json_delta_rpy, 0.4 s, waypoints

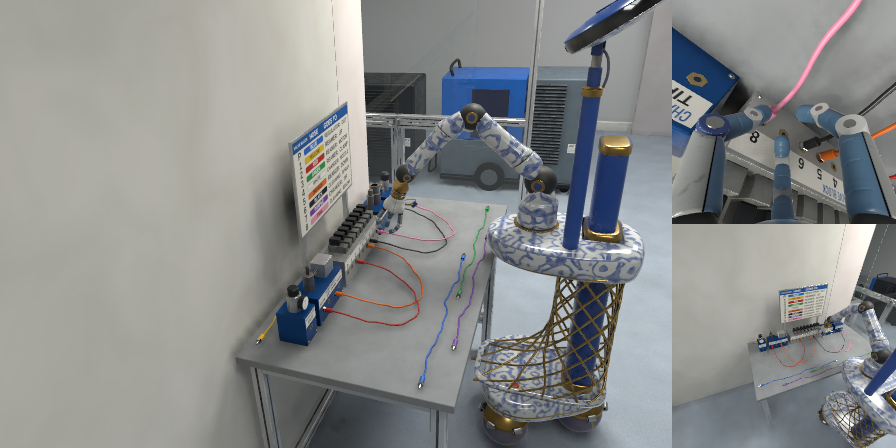R 629 52 900, 31 2 -95, -18 98 -4, 33, tips 0 -24 147, 20 12 147, -25 11 147. Base. Camera 29 1947 1928, 36 -82 -45, -93 -37 -7

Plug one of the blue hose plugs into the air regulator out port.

{"arm": {"position": {"x": -71.5, "y": 61.5, "z": 35.7}, "rotation": {"roll": -0.5, "pitch": 7.7, "yaw": 19.3}, "grip": 0.23, "thumb": {"thumb_x": 0.0, "thumb_y": -0.5, "thumb_z": 0.0}, "index": {"index_x": 0.7, "index_y": 0.4, "index_z": 0.0}, "middle": {"middle_x": 2.8, "middle_y": 0.5, "middle_z": 0.1}}, "base": {"forward": -0.2, "left": 0.0, "turn_left": 0.0}}
